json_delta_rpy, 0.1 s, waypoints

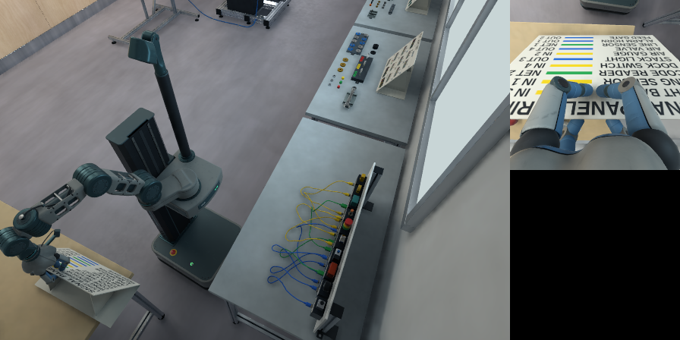R -59 -590 247, 0 -1 -100, 78 -62 0, 16, tips 0 -18 154, 16 0 153, 0 17 153, -17 0 154. Base. Camera 786 -526 1385, -31 51 -81, 86 51 -1

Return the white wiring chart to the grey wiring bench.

{"arm": {"position": {"x": -4.8, "y": 41.4, "z": 15.4}, "rotation": {"roll": -0.3, "pitch": -0.4, "yaw": 0.3}, "grip": 0.00, "thumb": {"thumb_x": 0.0, "thumb_y": 21.0, "thumb_z": -13.1}, "index": {"index_x": -32.5, "index_y": 0.0, "index_z": -24.6}, "middle": {"middle_x": 0.0, "middle_y": -33.1, "middle_z": -24.3}, "ring": {"ring_x": 33.1, "ring_y": 0.0, "ring_z": -24.5}}}
